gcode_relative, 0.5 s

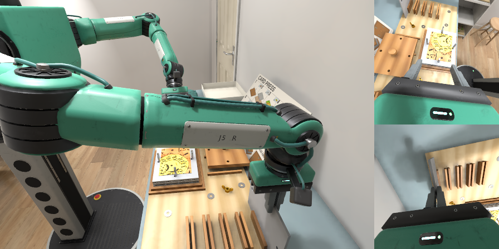R 754 -454 962, 0 0 -100, -100 0 0, 4. L 538 -13 978, 0 -69 -72, -100 0 0, 75. Base. Camera 575 -731 1360, 0 86 -51, 100 -5 -7

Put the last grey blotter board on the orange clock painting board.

T1 G91 G1 X-11.0 Y49.3 Z78.8 A0.2 B-4.1 C0.0 S0.0
T2 G91 G1 X-0.1 Y-0.1 Z0.1
